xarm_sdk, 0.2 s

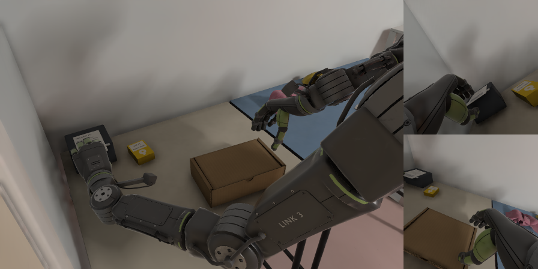R 428 60 122, 7 36 -93, 99 -13 3, 75, tips 15 2 124, 21 92 125, 4 92 125, -13 92 122, -27 91 108. L 634 464 85, 79 -3 -61, -61 3 -79, 30, tips 15 -24 124, 21 -70 125, 4 -70 125, -12 -71 122, -28 -72 109. Base. Camera -68 534 616, 71 -40 -59, -51 -86 -3
right.set_servo_cartesian([428.1, 60.1, 122.2, 178.4, -21.8, 82.9])
right.set_gripper_position(663)
right.move_thumb(14.9, 2.0, 124.1)
right.move_index(21.0, 91.9, 125.4)
right.move_middle(3.7, 91.9, 125.5)
right.move_ring(-12.6, 92.4, 121.7)
right.move_little(-26.7, 91.3, 108.4)
left.set_servo_cartesian([633.8, 463.6, 85.0, -127.9, 0.5, -92.4])
left.set_gripper_position(268)
left.move_thumb(14.9, -24.4, 124.0)
left.move_index(20.9, -69.7, 125.4)
left.move_middle(3.9, -69.5, 124.9)
left.move_ring(-12.0, -70.6, 121.9)
left.move_little(-27.7, -72.2, 109.2)
base.move(0.0, 0.0, 0.0)

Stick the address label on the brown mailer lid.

right.set_gripper_position(667)
right.move_thumb(14.9, 1.7, 124.1)
right.move_index(21.0, 92.1, 125.4)
right.move_middle(3.7, 92.1, 125.5)
right.move_ring(-12.6, 92.6, 121.7)
right.move_little(-27.5, 93.6, 107.3)
left.set_servo_cartesian([647.5, 462.5, 81.6, -127.9, 0.5, -92.4])
left.set_gripper_position(269)
left.move_thumb(15.0, -24.1, 124.1)
left.move_index(20.9, -69.3, 125.7)
left.move_middle(4.2, -69.2, 124.8)
left.move_ring(-12.1, -71.0, 121.9)
left.move_little(-27.6, -72.0, 109.2)
